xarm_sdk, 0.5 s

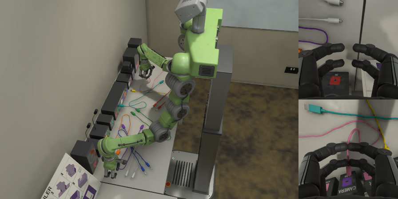R 420 -383 926, -4 1 -100, 37 93 0, 0, tips 19 -7 131, 18 6 132, -18 8 130, -18 -8 130. L 398 471 924, 0 0 -100, -1 100 0, 14, tips 18 15 131, 18 -15 130, -18 -15 131, -18 15 131. Base. Camera -36 1173 2249, 20 -69 -70, -97 -24 -4
right.set_servo_cartesian([420.4, -382.8, 926.2, -179.7, -2.4, 158.0])
right.set_gripper_position(0)
right.move_thumb(19.0, -6.9, 131.4)
right.move_index(18.4, 6.1, 131.7)
right.move_middle(-18.4, 7.8, 130.2)
right.move_ring(-18.4, -8.2, 130.2)
left.set_servo_cartesian([397.7, 470.7, 923.6, -179.8, 0.0, -179.7])
left.set_gripper_position(95)
left.move_thumb(18.4, 15.3, 130.8)
left.move_index(18.4, -14.7, 130.5)
left.move_middle(-18.4, -15.2, 130.7)
left.move_ring(-18.4, 15.3, 130.6)
base.move(0.0, 0.0, 0.0)

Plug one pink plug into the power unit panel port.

right.set_servo_cartesian([455.1, -359.5, 886.4, -180.2, -3.3, 179.3])
right.move_thumb(19.0, 10.6, 116.7)
right.move_index(18.4, -19.8, 109.8)
right.move_middle(-18.4, -16.1, 111.4)
right.move_ring(-18.4, 15.8, 111.3)
left.set_servo_cartesian([397.9, 470.8, 923.2, -179.8, 0.0, -179.7])
left.set_gripper_position(99)
left.move_thumb(18.4, 15.6, 130.5)
left.move_index(18.4, -15.4, 130.4)
left.move_middle(-18.4, -15.1, 130.8)
left.move_ring(-18.4, 15.8, 130.2)
base.move(-0.2, 0.0, 0.0)
